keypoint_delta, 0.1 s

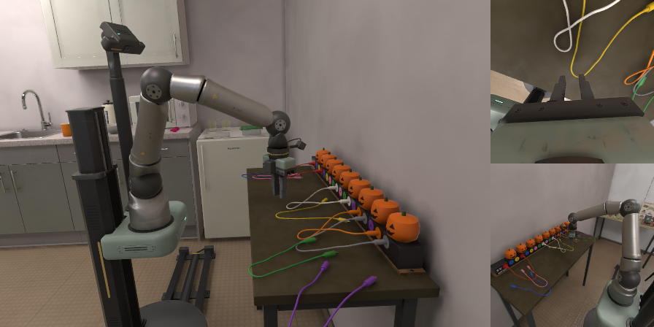R 94 345 896, 1 100 0, 53 0 -85, 25. Base. Camera 418, -1 26 97, 100 5 0

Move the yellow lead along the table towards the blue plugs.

R500500500498500500498500500 B500500500
